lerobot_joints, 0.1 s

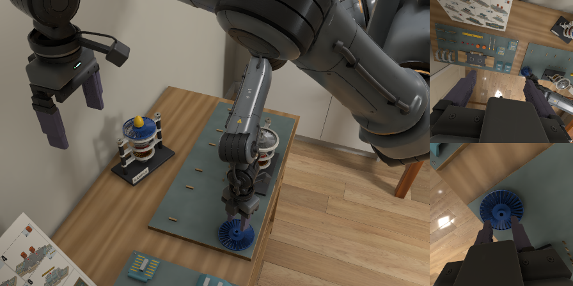R joints 67 -10 -120 76 -60 -16 110, 318 85 88, 0 0 -100, 92 -39 0, 38. L joints 143 30 -145 75 -84 47 115, 541 374 625, 0 0 -100, 0 -100 0, 94. Torso joints 776. Base. Camera 180 779 1042, 22 -70 -68, -95 -32 3
{"right_j1.pos": 67.1, "right_j2.pos": -9.9, "right_j3.pos": -119.7, "right_j4.pos": 75.8, "right_j5.pos": -59.9, "right_j6.pos": -15.7, "right_j7.pos": 110.4, "right_grip.pos": 40, "left_j1.pos": 142.9, "left_j2.pos": 30.2, "left_j3.pos": -144.8, "left_j4.pos": 74.7, "left_j5.pos": -83.9, "left_j6.pos": 47.2, "left_j7.pos": 114.9, "left_grip.pos": 100, "t1.pos": 775.8, "forward.pos": 0.0, "left.pos": 0.0, "turn_left.pos": 0.0}

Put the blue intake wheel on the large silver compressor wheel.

{"right_j1.pos": 64.1, "right_j2.pos": -11.0, "right_j3.pos": -121.4, "right_j4.pos": 70.6, "right_j5.pos": -57.4, "right_j6.pos": -15.6, "right_j7.pos": 107.1, "right_grip.pos": 40, "left_j1.pos": 142.9, "left_j2.pos": 30.2, "left_j3.pos": -144.8, "left_j4.pos": 74.6, "left_j5.pos": -83.9, "left_j6.pos": 47.2, "left_j7.pos": 114.8, "left_grip.pos": 100, "t1.pos": 775.7, "forward.pos": 0.0, "left.pos": 0.0, "turn_left.pos": 0.0}
